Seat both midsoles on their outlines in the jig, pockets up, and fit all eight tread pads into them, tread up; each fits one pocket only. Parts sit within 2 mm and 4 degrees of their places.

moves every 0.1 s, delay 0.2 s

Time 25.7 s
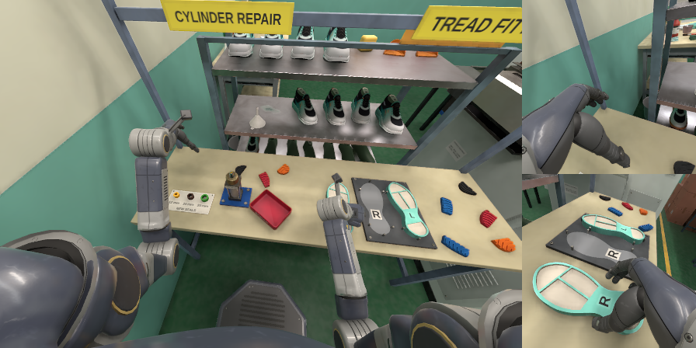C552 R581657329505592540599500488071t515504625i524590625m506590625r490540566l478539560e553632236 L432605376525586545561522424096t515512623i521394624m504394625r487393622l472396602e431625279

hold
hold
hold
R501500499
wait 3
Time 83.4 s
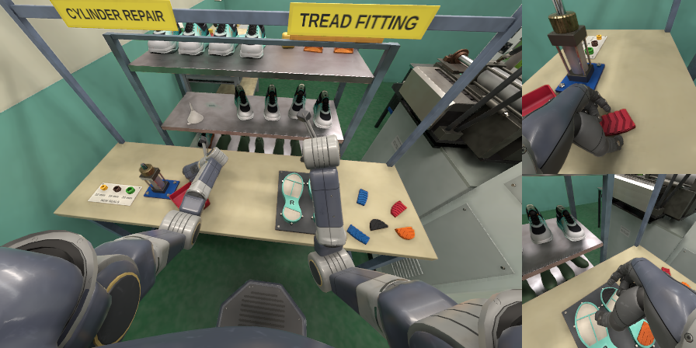C552 R542607355477587545589501545033t515514624i515580626m506543574r490540566l478539559e544624273 L418666387479585548592500539029t516484624i515423625m506456574r490460566l479461560e444618296

Lt500496500i500505500
Lt500499500i500499500
Li500501500m500500499l500500499
Lr500500499
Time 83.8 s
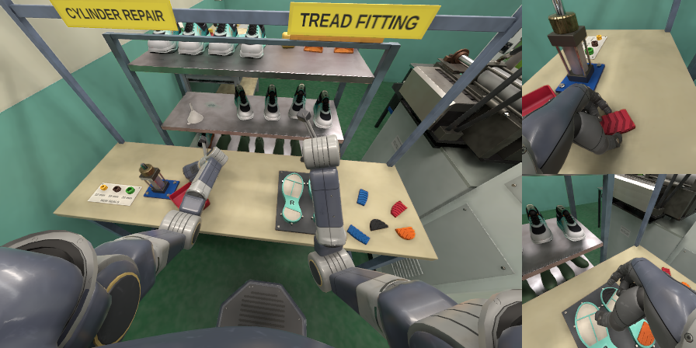C552 R543607355477587545589501545033t515514624i515580626m506543574r490540566l478539559e544623273 L418666386479585548592500540023t515480625i515428625m506456574r490460566l479461560e444618295

Lt500499500i500503500m500500499
L500497499t500498500m500500499
L500488499r500500499l501500499
L501477498i500501500
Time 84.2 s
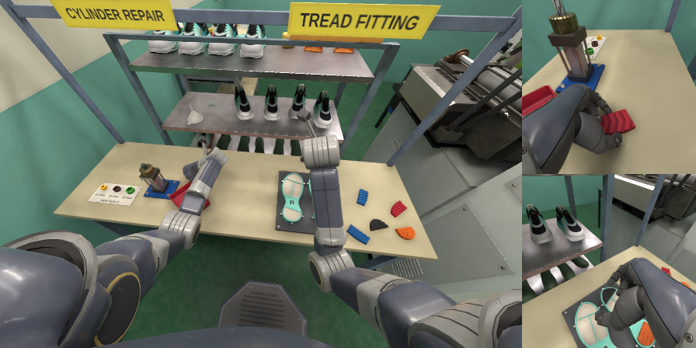C552 R542607355477587545589501545033t515514624i515580626m506543574r490540566l478539559e544623273 L418666386479585548592501540023t515480625i515427626m506456573r490460565l478461559e444618295

L505462496
L509452494
L517451489
L523457486e502499503
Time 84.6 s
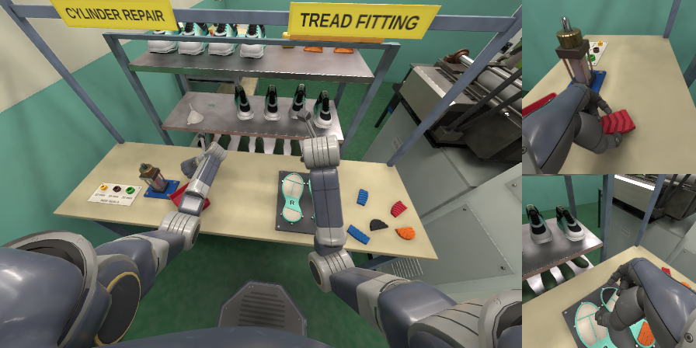C552 R543607355477587545589501545033t515514624i515580626m506543574r490540566l478539559e544623273 L419654385479585548592500540023t515479625i515428626m507456573r490460564l479461558e443618295

L516475490
L505492497500499500500
hold
hold
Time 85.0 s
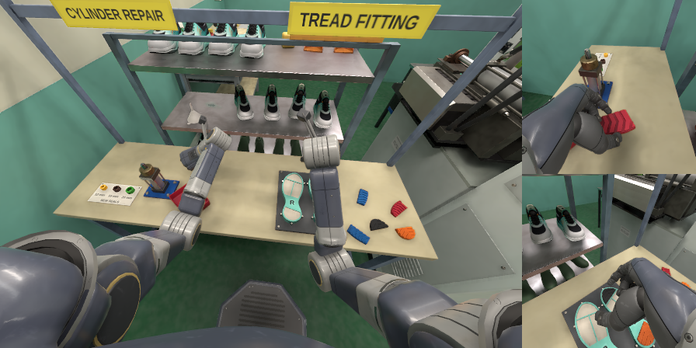C552 R542606355477586545589501545033t515514624i515580626m506543574r490540566l478539559e544623273 L426639381479585548592500540023t515479625i515428626m507456573r490460564l479461558e444618295

hold
hold
B500497499
B499490495
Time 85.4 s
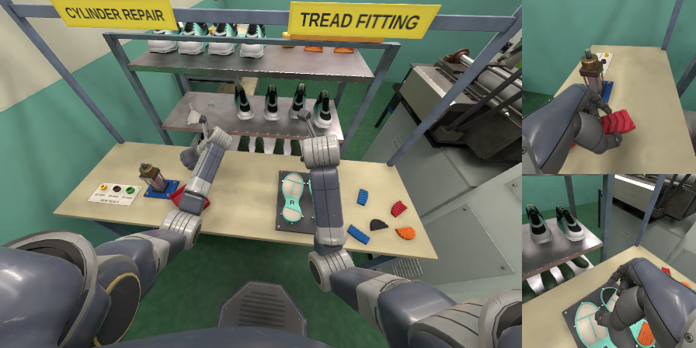C552 R543606355477587545589501545033t515514624i515580626m506543574r490540566l478539559e544623273 L426639382479585547592500540023t515479625i515428626m507456573r490460564l479461558e444618295

B498480490
B497469484
B497459479
B496451475
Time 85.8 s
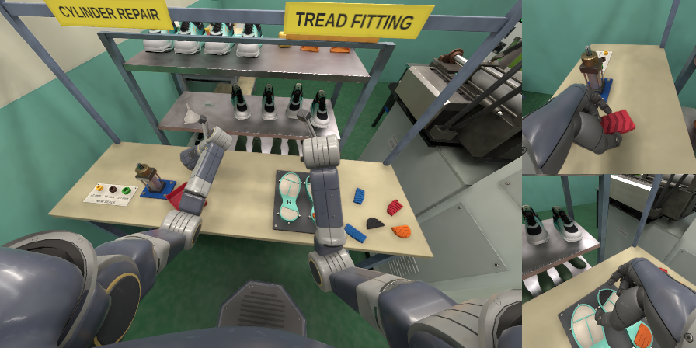C552 R543606355477587544589500545033t515514624i515580626m506543574r490540566l478539559e548623271 L427640381479586547592500540023t515479625i515428626m507456573r490460564l479461558e449618295

B495444472
B494439470
B494436468
B494435467
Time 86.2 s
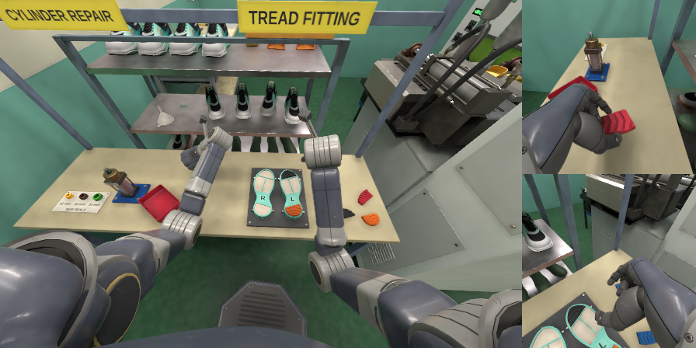C552 R543607355477587544589501545033t515514624i515580626m506543574r490540566l478539559e548623271 L426639381479585547592500540023t515479625i515428626m507456573r490460564l479461558e449618295

B493435467
B493437468
B494441470
B495447473
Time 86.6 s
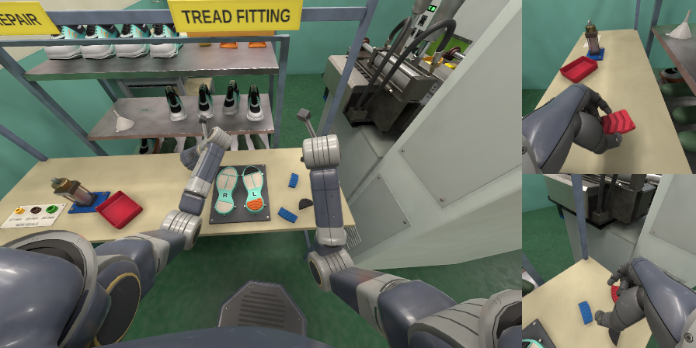C552 R542606355477587544589501545033t515514624i515580626m506543574r490540566l478539559e547623271 L426639381479585547592500540023t515479625i515428626m507456573r490460564l479461558e448618295

B496454477
B497462481
B498472485
B499482490
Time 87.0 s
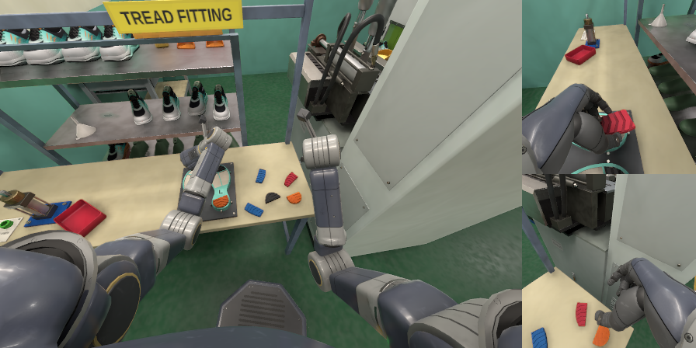C552 R542606355477586545589501545033t515514624i515580626m506543574r490540566l478539559e545623272 L425639382478585547591501540023t515479625i515428626m507456573r490460564l479461558e445618296

hold
hold
hold
hold
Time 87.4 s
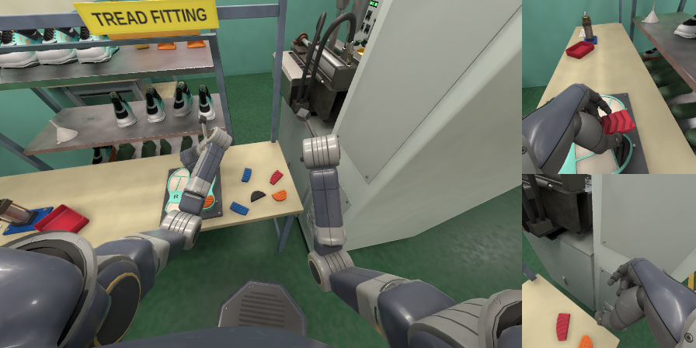C552 R542606355477586545589501545033t515514624i515580626m506543574r490540566l478539559e542623273 L425639382478585547591501540023t515479625i515428626m507456573r490460564l479461558e442618296

hold
hold
L518509491
L533521484
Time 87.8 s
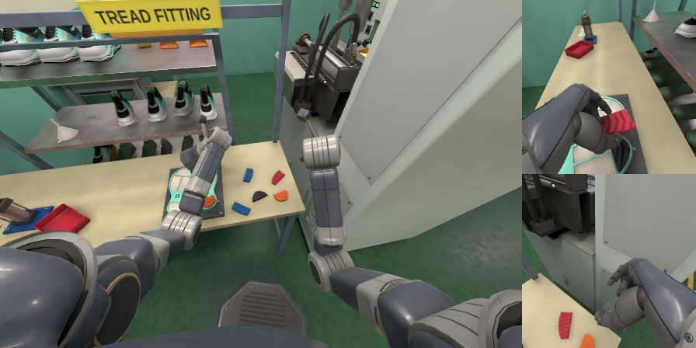C552 R543606355477587545589501545033t515514624i515580626m506543574r490540566l478539559e544623273 L426639382479585547592500540023t515479625i515428626m507456573r490460564l479461558e444618295

L537527481
L533527483
L520523490500501500500
L507517497
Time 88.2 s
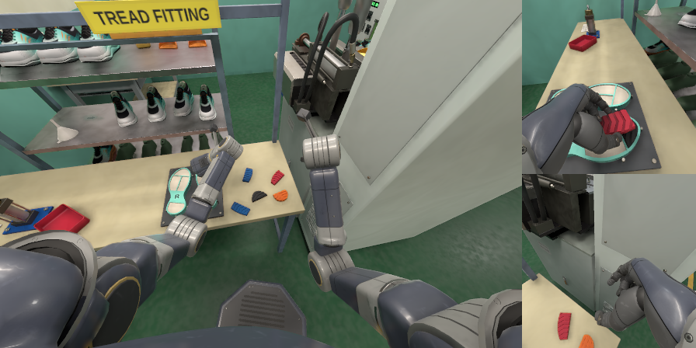C552 R542606355477587545589501545033t515514624i515580626m506543574r490540566l478539559e544623273 L439649375479585548592501540023t515479625i515428626m507456573r490460564l479461558e449621290

L501509499
hold
hold
hold
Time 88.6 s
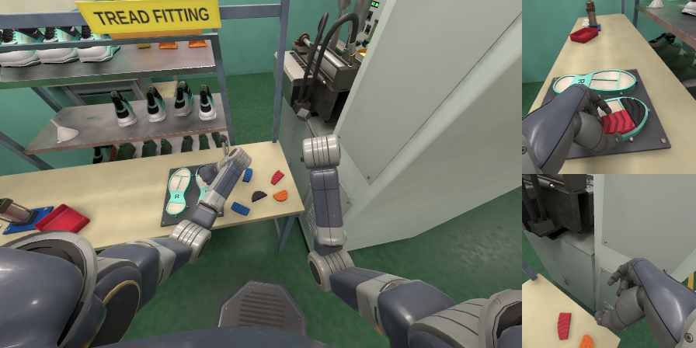C552 R542606355477587545589501545033t515514624i515580626m506543574r490540566l478539559e544623273 L442655374479585548592501540023t515479625i515428626m507456573r490460564l479461558e450622289

hold
L499499499
hold
L499499499
hold
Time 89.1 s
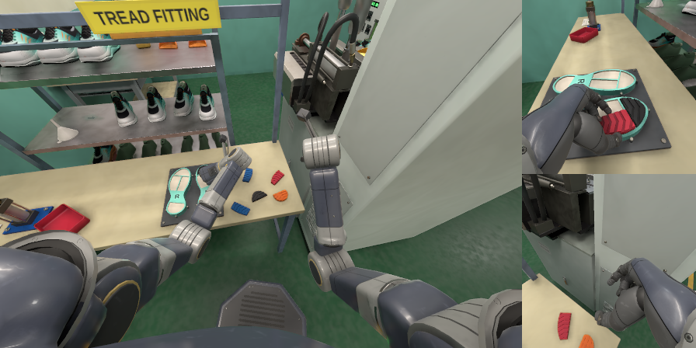C552 R542606355477587545589501545033t515514624i515580626m506543574r490540566l478539559e544623273 L442655374479585548592501540023t515479625i515428626m507456573r490460564l479461558e450622289

hold
hold
L500503499
L499507499500499499500
L499507498
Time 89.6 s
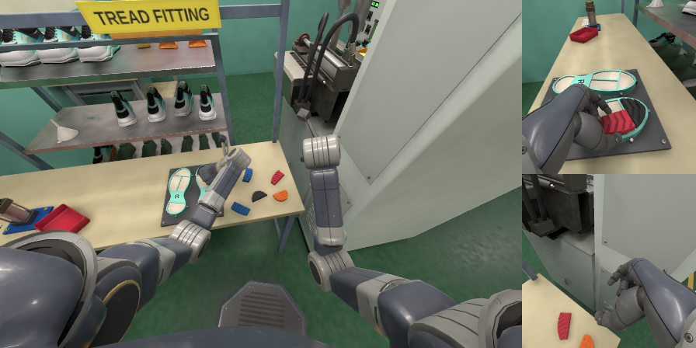C552 R542606355477587545589501545033t515514624i515580626m506543574r490540566l478539559e544623273 L442655374479585548592500540023t515479625i515428626m507456573r490460564l479461558e450622289

L500504499
L500502499
hold
hold
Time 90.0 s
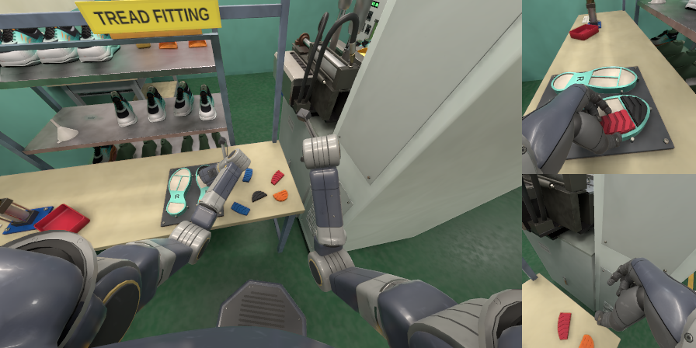C552 R542606355477587545589501545033t515514624i515580626m506543574r490540566l478539559e544623273 L441658374479586547592500540023t515479625i515428626m507456573r490460564l479461558e450622288

Lt500499500
Lt501500500i500501500
Lt500502500i500498500
L501498499t500503500i500497500
Lt500504500i500495500
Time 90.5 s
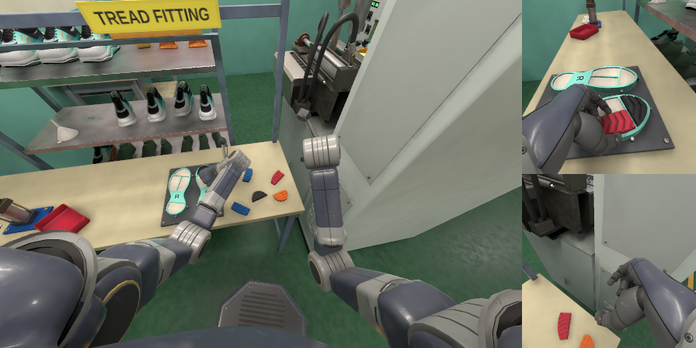C552 R542606355477587545589501545033t515514624i515580626m506543574r490540566l478539559e544623273 L441658374479586547592500540023t516480625i515427626m507456573r490460564l479461558e450622288

L500499499r500500501
Lt500501500i500498500m500500501l500500501
Lr500500501
Li500501500m500500501
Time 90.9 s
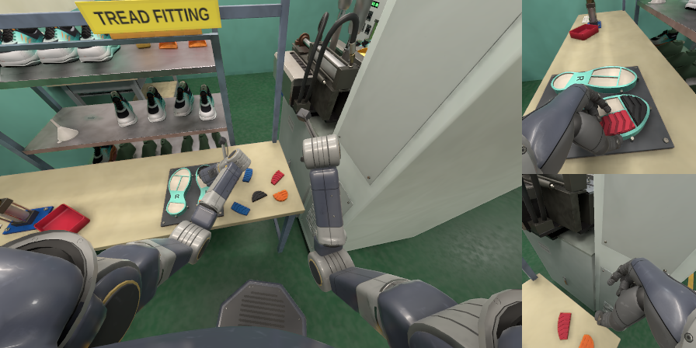C552 R542606355477587545589501545033t515514624i515580626m506543574r490540566l478539559e544623273 L441658374479586547592500540029t515484625i515423626m506456573r490460565l479461558e450622288

Lr500500501l500500501
L500494499
L500485499
L500483499
hold
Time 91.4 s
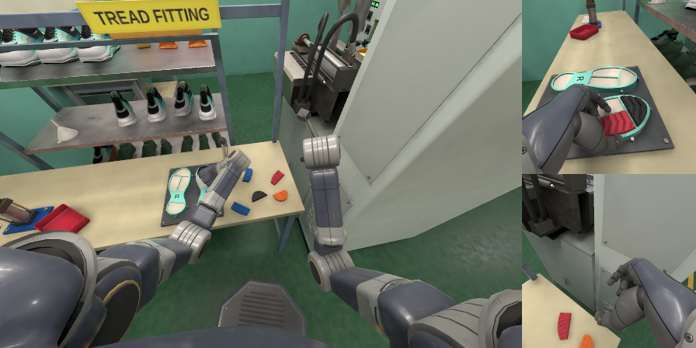C552 R542606355477587545589501545033t515514624i515580626m506543574r490540566l478539559e544623273 L441657374479586547592500540029t515483625i515423626m506456574r490460566l479461560e450622289

hold
hold
L501499499
L502498497500501500500t500503500i500497500
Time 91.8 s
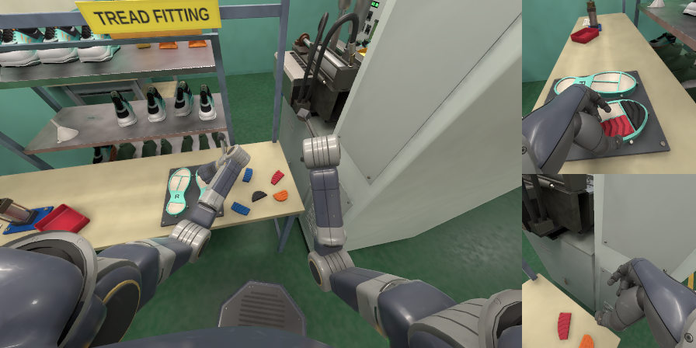C552 R542606355477587545589501545033t515514624i515580626m506543574r490540566l478539559e544623273 L441653374479586547592500540029t515483625i515423626m506456574r490460566l479461560e450622289

L510494488500507500500t500512500i500488500
L518490478499513500500t500519500i500480500
L523491473499516500500t500517499
L524496472499517500500t500510499
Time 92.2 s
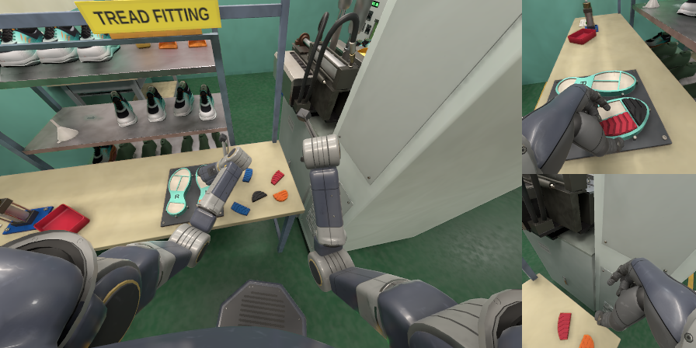C552 R542606355477587544589501545033t515514624i515580626m506543574r490540566l478539559e544623273 L444651370483586548594500534040t515491625i515415626m506456574r490460566l479461560e449623286

L525500473499517500500i500498499
L525502474499517500500
L525504474498517500500
L524505473498517500500
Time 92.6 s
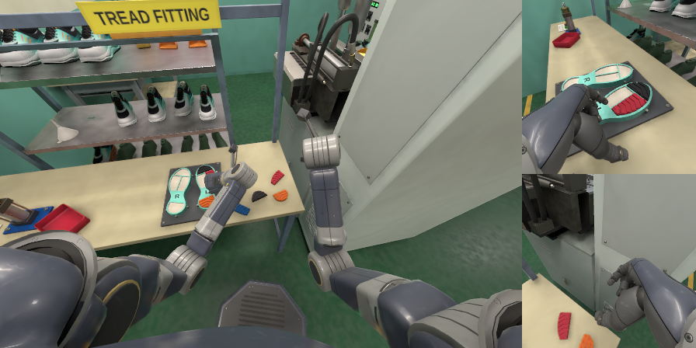C552 R542606355477587545589501545033t515514624i515580626m506543574r490540566l478539559e544623273 L456650359496587550600500508060t515504624i515403626m506456574r490460566l479461560e448629273

L524506473499516500500
L524507474499516500500
L523509474499517501500
L522511476499517501500
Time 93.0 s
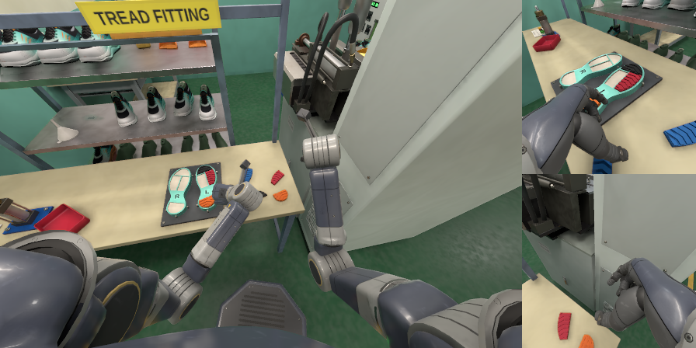C552 R542606355477587545589501545033t515514624i515580626m506543574r490540566l478539559e544623273 L467653348508588547598500483060t515504624i515403625m506456574r490460566l479461560e447632259

L518512480499517500500
L513511486499515500500
L506507492499509500500
hold
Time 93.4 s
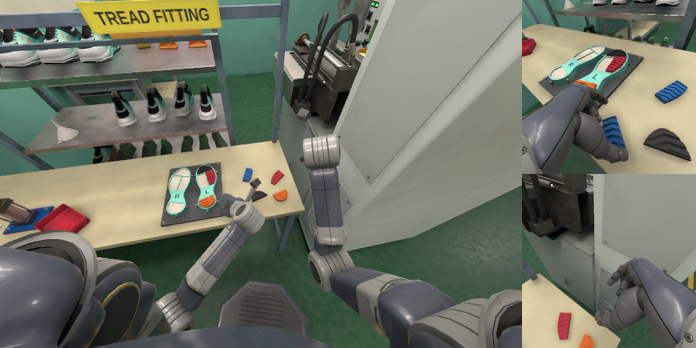C552 R542606356477587545589501545033t515514624i515580626m506543574r490540566l478539559e544623273 L477658338520589541590500456060t515504624i515403625m506456574r490460566l479461560e445632243

hold
L500499500
hold
hold
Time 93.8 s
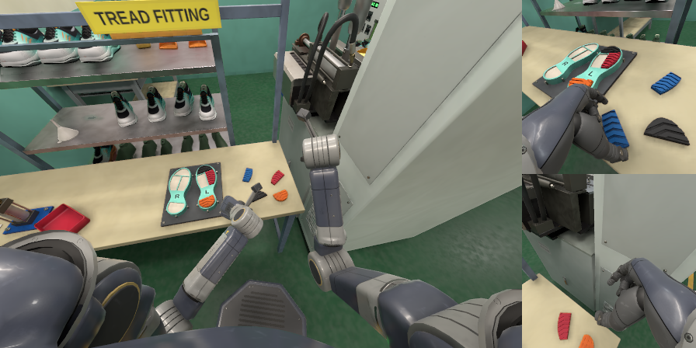C552 R542606356477587545589501545033t515514624i515580626m506543574r490540566l478539559e544623273 L477659337521589540588500453060t515504624i515403625m506456574r490460566l479461560e445632242

L500510499
L500520498
L499519498
L500513499
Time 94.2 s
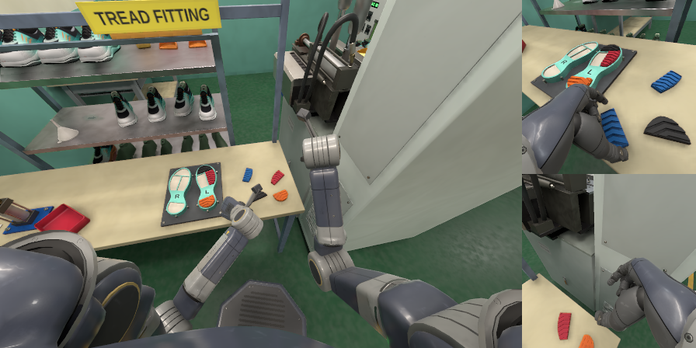C552 R542606356477587545589501545033t515514624i515580626m506543574r490540566l478539559e544623273 L477663337521589540588500453060t515504624i515403625m506456574r490460566l479461560e444631241

L500507499
hold
hold
hold
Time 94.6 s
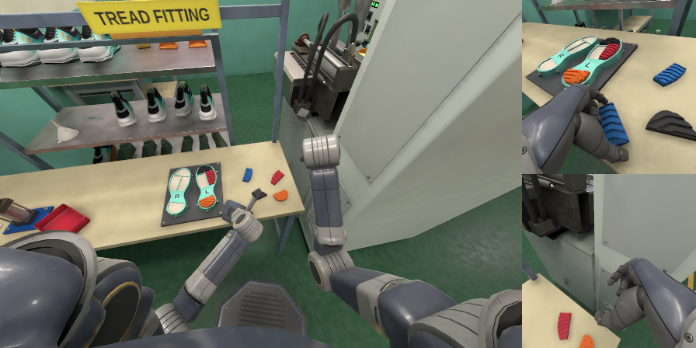C552 R542606356477587545589501545033t515514624i515580626m506543574r490540566l478539559e544623273 L477667337521589540588500453061t516505624i515402625m506456574r490460566l479461560e444631240

L500499499t499493500i500506500
L500498499
Lt499493500i500506500
Lt499493500i500506500
Lt500497500i500503500r500500499
Lm500500499l500500499
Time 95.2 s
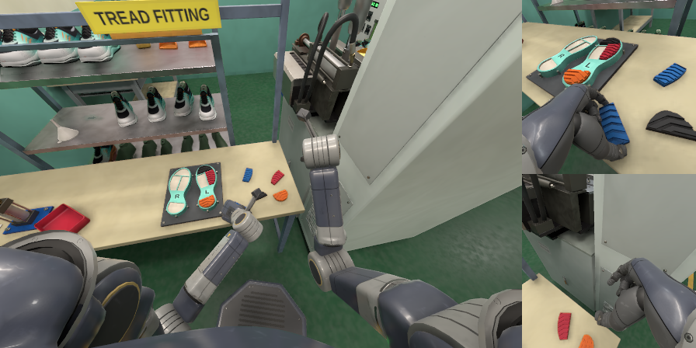C552 R542606356477587544589501545033t515514624i515580626m506543574r490540566l478539559e544623273 L477666337521589540589500453051t515499624i515408625m506456574r490460566l479461560e444631240

hold
Lr500500499
L500498499
L500489499
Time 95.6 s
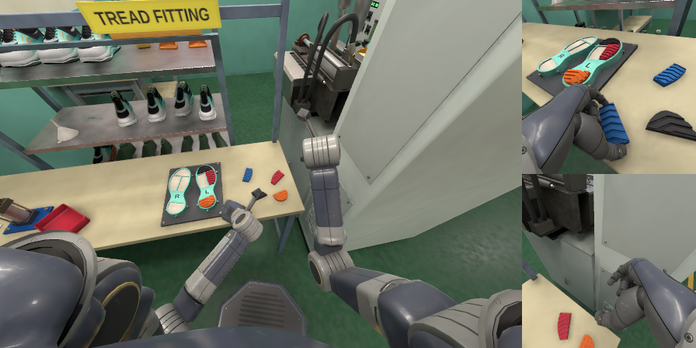C552 R542606356477587545589501545033t515514624i515580626m506543574r490540566l478539559e544623273 L477666337521589540588500453051t515498624i515408625m506456573r490460565l479461559e444631240

L499477500500501501500
L493464504500505501500t500498501l500500499
L486455510501510501500m500500499
L476456516501512501500
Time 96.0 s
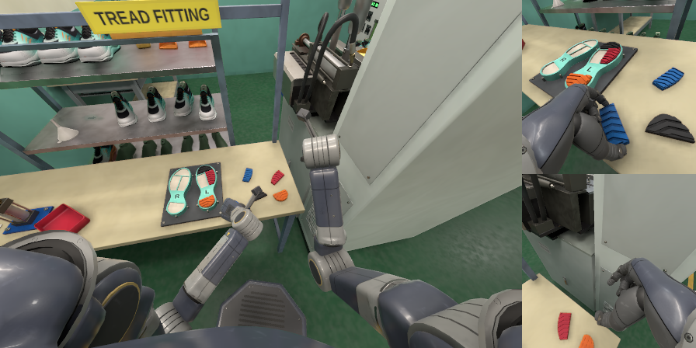C552 R542606356477587545589501545033t515514624i515580626m506543574r490540566l478539559e544623273 L477659337521589540588501452050t515498624i515409625m506456573r490460565l479461559e445632241

L468463521501513501500
L462472526501513502500
L459480528502512502500
L457488530502512501500
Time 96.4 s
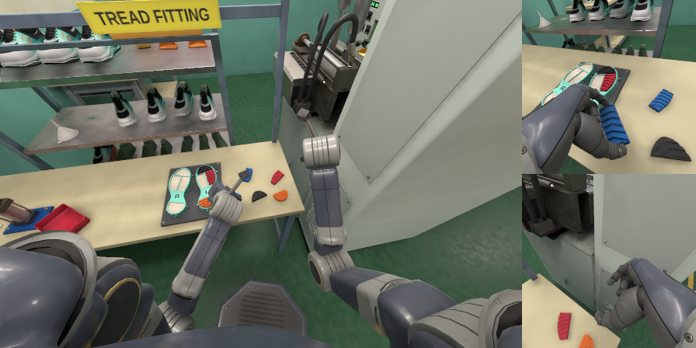C552 R542606356477586545589501545033t515514624i515580626m506543574r490540566l478539559e544623273 L467643344526589537579502439050t515498625i515409625m506456572r490460565l478461558e446632242

L456496530501513501500
L456505530501513502500
L458514528502513502500
L463525525502512501500
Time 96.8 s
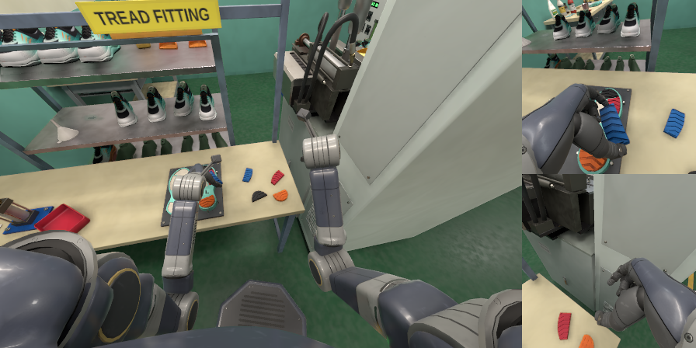C552 R543606355477587545589501545033t515514624i515580626m506543574r490540566l478539559e544623273 L446638359532589532564505423050t515498625i515409625m506456572r490460565l478461558e447632254

L470533520502512501500
L484529510502512501500
L496520502502512501500
L501510499e495500500
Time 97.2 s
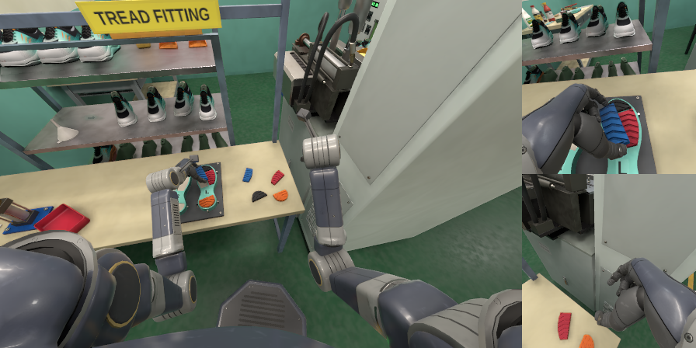C552 R543606355477587545589501545033t515514624i515580626m506543574r490540566l478539559e544623273 L432648369536589528550507414050t515498625i515409625m506456572r490460565l478461558e445632260

L502503499500502501500
hold
hold
hold
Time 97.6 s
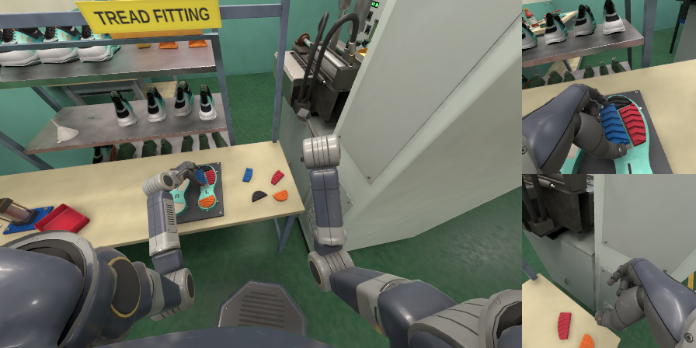C552 R543606355477587545589501545033t515514624i515580626m506543574r490540566l478539559e544623273 L431653369538589526540509409050t515498625i515409625m506456572r490460565l478461558e443632260

hold
L501500498
hold
L501500499
hold
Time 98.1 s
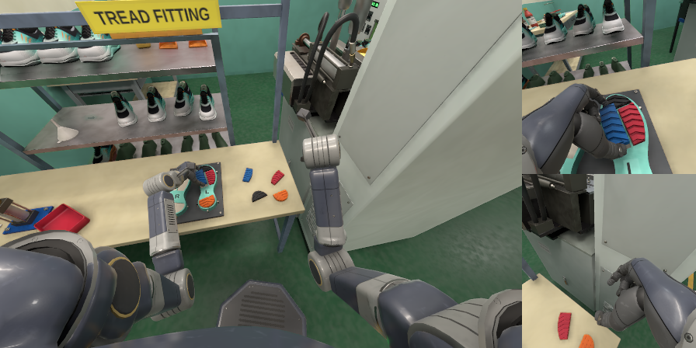C552 R543606355477587545589501545033t515514624i515580626m506543574r490540566l478539559e544623273 L431653369538589526540509409050t515498625i515409625m506456572r490460565l478461558e443632260

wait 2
L501498497500501500500
L501497496
L501499497
L501501499
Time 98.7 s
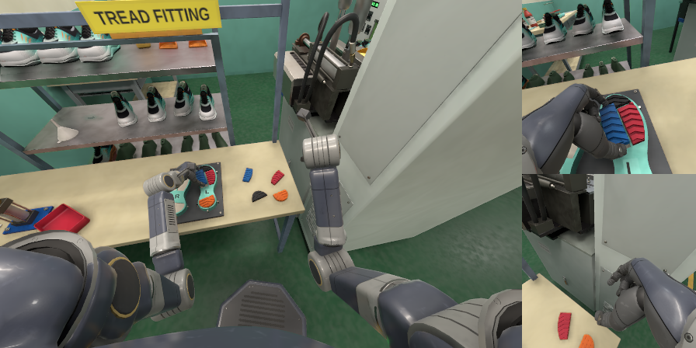C552 R543606355477587545589501545033t515514624i515580626m506543574r490540566l478539559e544623273 L432653369538589525539509409050t515498625i515409625m506456572r490460565l478461558e443632260

L501504499
L500506499
L500507499
L500506499
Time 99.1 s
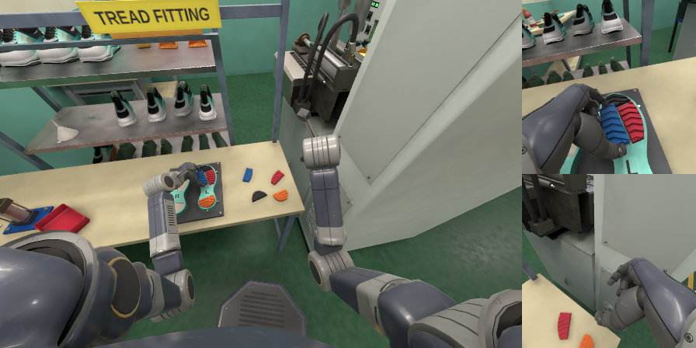C552 R543606355477587545589501545033t515514624i515580626m506543574r490540566l478539559e544623273 L432654369538589525539509408050t515498625i515409625m506456572r490460565l478461558e444632259

L501503499
hold
hold
hold
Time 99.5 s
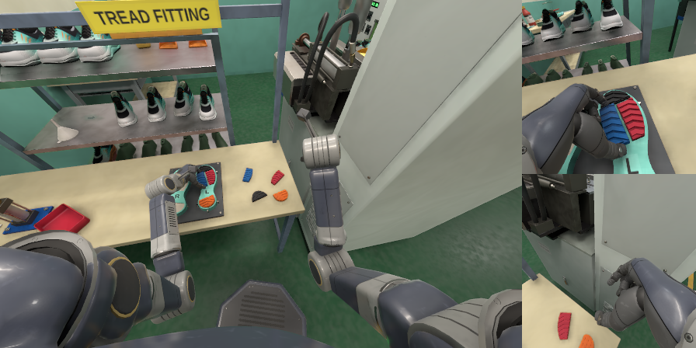C552 R543606355477587545589501545033t515514624i515580626m506543574r490540566l478539559e544623273 L432657369538589525539509408050t515498625i515409625m506456572r490460565l478461558e444632259

hold
L500499499
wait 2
L500498499t500499500i500501500
Lt501500500i500501500
Lt500502500i500498500
Lt500503500i500497500
